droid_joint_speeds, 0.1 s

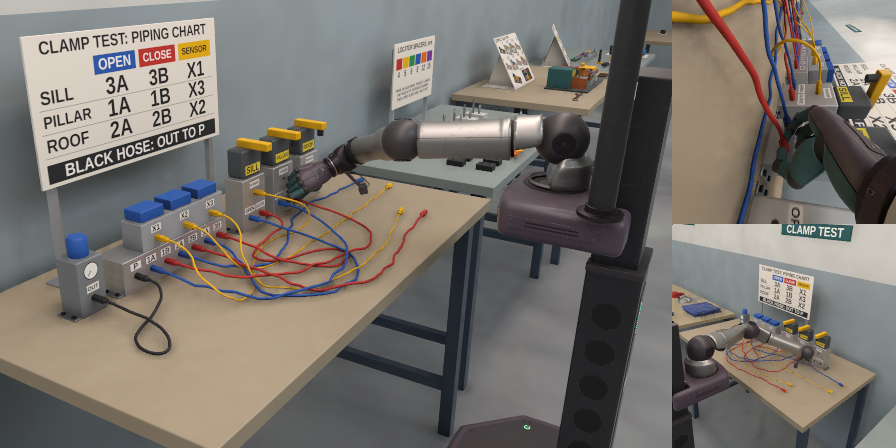R joints -16 95 -71 61 -31 -86 17, 769 2 32, 73 12 -67, -1 99 16, 3, tips 20 34 106, 19 59 108, 7 45 63, -11 44 55, -22 42 51. Torso joints 743. Base. Camera -214 1517 671, 45 -82 -37, -87 -49 2

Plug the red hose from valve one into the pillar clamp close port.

[0.02, 0.00, -0.01, -0.02, -0.01, -0.01, 0.01, 1.00, 0.000, 0.000, 0.000, 0.000, 0.000, 0.000, 0.000, 0.000, 0.000, 0.000, 0.000, 0.000, 0.000, 0.000, 0.000, 0.000, 0.000, 0.000, 0.00]
